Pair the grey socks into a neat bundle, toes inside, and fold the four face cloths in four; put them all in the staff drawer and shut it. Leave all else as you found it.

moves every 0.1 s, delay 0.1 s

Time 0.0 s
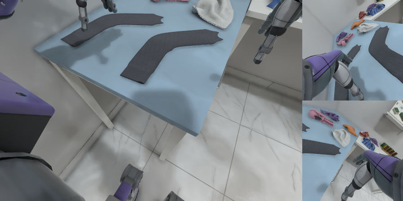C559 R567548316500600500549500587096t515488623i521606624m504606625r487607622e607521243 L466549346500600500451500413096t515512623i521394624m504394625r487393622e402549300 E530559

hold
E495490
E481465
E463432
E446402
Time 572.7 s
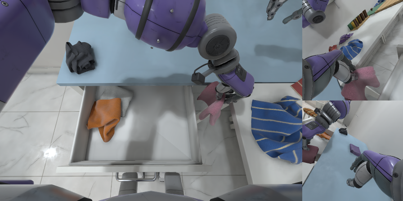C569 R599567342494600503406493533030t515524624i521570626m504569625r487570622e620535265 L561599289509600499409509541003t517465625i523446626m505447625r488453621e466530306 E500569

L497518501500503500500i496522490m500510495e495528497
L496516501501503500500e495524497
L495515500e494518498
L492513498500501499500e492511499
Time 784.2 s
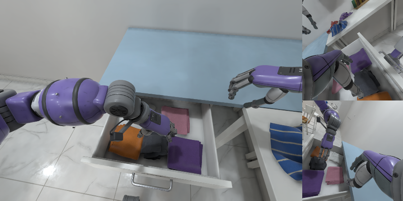C554 R567576304486598511423482561030t515524624i521569625m504570625r488570621e629530221 L506614290492600501401492506096t515509624i521398625m504398626r487397622e413566287 E509554

L498490500500499498500
L496480500500497495500
L495476501499497494500
L495478501499497495500
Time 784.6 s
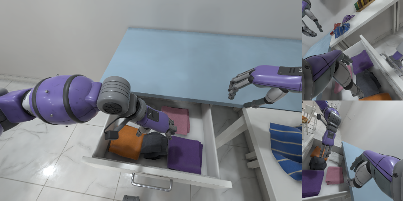C554 R567576304486598511423482561030t515524624i521569625m504570625r488570621e629530221 L505607290497600500400497503096t515509624i521398625m504398626r487397622e409564285 E509554

L497486501
L499495500
hold
hold
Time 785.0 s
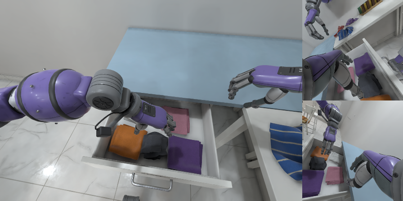C554 R567576304486598511423482561030t515524624i521569625m504570625r488570621e629530221 L505604290500600500400500501096t515509624i521398625m504398626r487397622e407562285 E509554

hold
hold
Lt500501500i500498500m500499500r500499500
Lt500503500i500497499m500497500r500498500
Lt500503499i500497499m500496500r500497500
Li500497499r500497500
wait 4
B495500500
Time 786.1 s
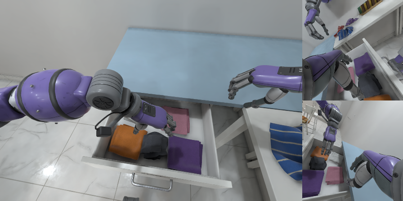C554 R567576304486598511423482561030t515524624i521569625m504570625r488570621e629530221 L505604290500600500400500501096t515512623i521394624m504394626r487393622e407562285 E509554

B483500499
B467500499
B454500499
B446500498
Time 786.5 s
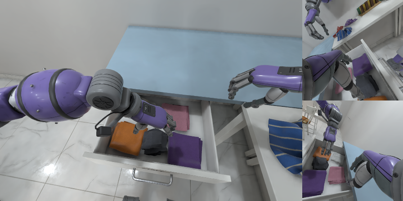C555 R567576304486598511423483561030t515524624i521569625m504570625r488570621e628530217 L505604290499600499400500501096t515512623i521394624m504394626r487393622e407562281 E509554

B443500498
B444500498
B451501499
B464501499
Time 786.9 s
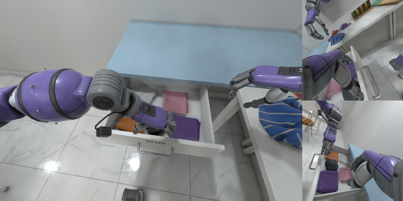C554 R567575304486598511423482561030t515524624i521569625m504570625r488570621e628530219 L505604290500600500400500501096t515512623i521394624m504394626r487393622e407562283 E509554

B478500499
hold
hold
hold
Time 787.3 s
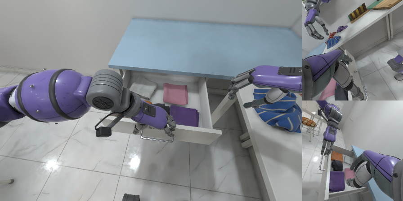C554 R567575304486598511423482561030t515524624i521569625m504570625r488570621e629530221 L505604290500600500400500501096t515512623i521394624m504394626r487393622e407562285 E509554

hold
hold
hold
hold
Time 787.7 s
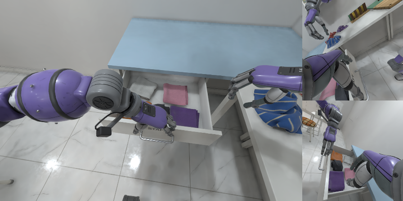C554 R567576304486598511423482561030t515524624i521569625m504570625r488570621e629530221 L505604290500600500400500501096t515512623i521394624m504394626r487393622e407562285 E509554

hold
hold
Le499495502
Le498487506
